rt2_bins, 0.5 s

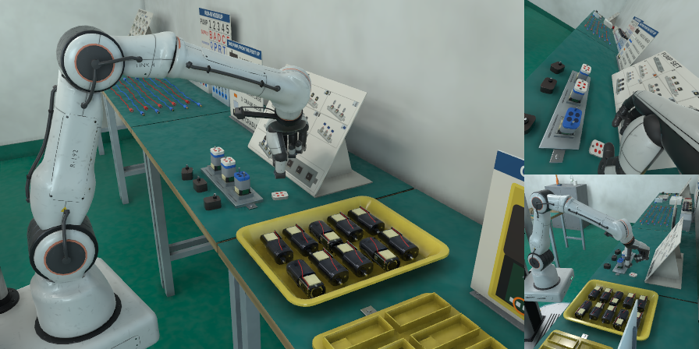R 620 -5 67, 0 0 -100, 63 78 0, 22, tips 24 36 154, 24 97 156, 9 62 105, -14 57 93, -31 55 85. Base. Camera -145 -846 585, 59 69 -42, 76 -65 -2

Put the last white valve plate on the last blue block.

0 134 115 114 129 126 157 214 128 128 128 128 128 128 128 128 128 128 128 128 128 128 128 128 128 128
